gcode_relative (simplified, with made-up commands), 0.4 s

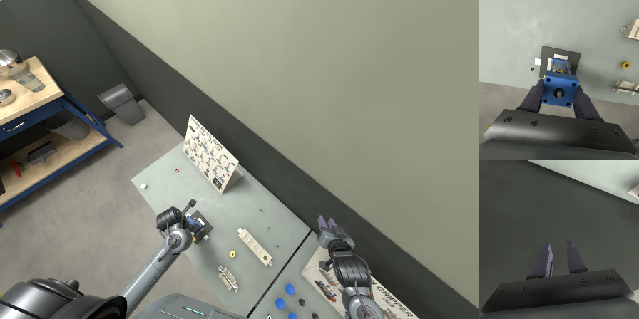R 363 -300 314, 71 0 -71, 0 100 -1, 30. L 210 266 186, -1 0 -100, -50 -87 1, 55. Base. Head 15 64. Camera 220 16 992, 42 11 -90, 26 -97 0

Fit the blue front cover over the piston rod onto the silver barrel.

T2 G91 G1 X-0.4 Y-0.1 Z-6.9 A0.0 B0.0 C0.0 S45.4
